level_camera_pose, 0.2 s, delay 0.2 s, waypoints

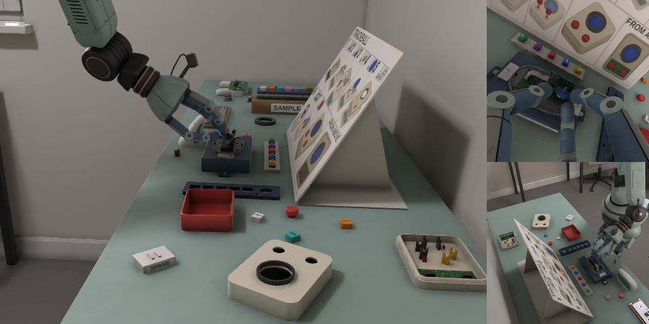R -48 297 974, 82 57 2, 0 4 -100, 20, tips 0 -31 146, 10 6 147, -10 6 146. Base. Camera 375, 1 35 94, 100 -2 0
R488574493582557502500504400020t500500500i500500500m500500500 B500500500

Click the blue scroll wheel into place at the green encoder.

R487574495579561503501504400000t500506500i494496500m506497500
